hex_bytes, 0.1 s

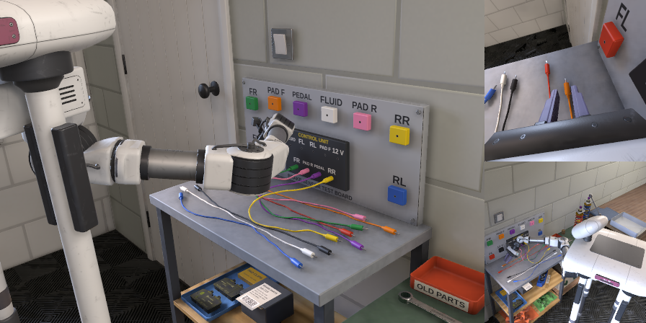R -25 527 1380, -44 70 56, 79 1 61, 24. Camera 572, -2 34 94, 100 7 0

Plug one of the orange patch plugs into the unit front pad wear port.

7E7801865800800800C83
